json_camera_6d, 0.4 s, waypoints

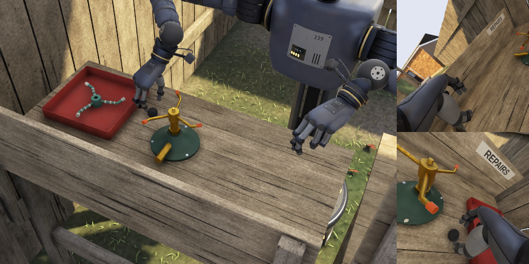R -147 -95 1400, -1 71 71, -72 49 -50, 44, tips 15 17 124, 23 76 126, 6 76 125, -10 40 66, -21 39 59. L 257 33 1066, -27 82 51, 78 -12 61, 44, tips 15 -18 124, 24 -76 125, 6 -76 126, -10 -40 66, -22 -39 60. Camera 980, 1 -70 -71
{"right": {"position": [-0.147, -0.095, 1.400], "rotation": [0.695, 0.512, -0.504, -0.719, 0.486, -0.497], "gripper": 0.044, "thumb": [0.015, 0.017, 0.124], "index": [0.023, 0.076, 0.126], "middle": [0.006, 0.076, 0.125], "ring": [-0.010, 0.040, 0.066], "little": [-0.021, 0.039, 0.059]}, "left": {"position": [0.257, 0.033, 1.066], "rotation": [-0.560, -0.562, 0.609, 0.784, -0.121, 0.609], "gripper": 0.044, "thumb": [0.015, -0.018, 0.124], "index": [0.024, -0.076, 0.125], "middle": [0.006, -0.076, 0.126], "ring": [-0.010, -0.040, 0.066], "little": [-0.022, -0.039, 0.060]}}

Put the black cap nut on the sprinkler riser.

{"right": {"position": [-0.147, -0.092, 1.402], "rotation": [0.696, 0.512, -0.504, -0.718, 0.487, -0.497], "gripper": 0.041, "thumb": [0.015, 0.021, 0.124], "index": [0.023, 0.074, 0.125], "middle": [0.006, 0.075, 0.125], "ring": [-0.010, 0.040, 0.066], "little": [-0.021, 0.040, 0.059]}, "left": {"position": [0.257, 0.033, 1.066], "rotation": [-0.561, -0.561, 0.609, 0.784, -0.123, 0.608], "gripper": 0.044, "thumb": [0.015, -0.018, 0.124], "index": [0.024, -0.076, 0.125], "middle": [0.006, -0.077, 0.126], "ring": [-0.010, -0.040, 0.066], "little": [-0.022, -0.040, 0.059]}}
